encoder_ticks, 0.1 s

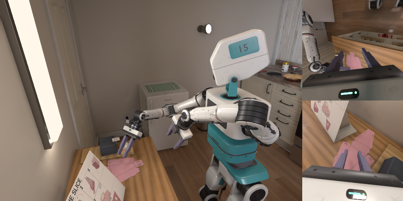R joints 55 32 -46 82 -122 64 -2, 671 -138 112, 55 40 -73, 59 -81 -1, 40. L joints 135 29 -122 122 -62 34 -89, 387 -20 230, 17 -51 -84, -18 82 -54, 75. Torso joints 385. Base. Camera 659 836 846, -18 -91 -38, -98 21 -6
2676,2407,1526,2986,662,2778,2025,40,3588,2376,656,3439,1345,2431,1035,75,385,0,0,2048

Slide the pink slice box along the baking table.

2671,2384,1519,2923,655,2734,1989,0,3587,2342,558,3481,1215,2254,1156,64,385,0,0,2048
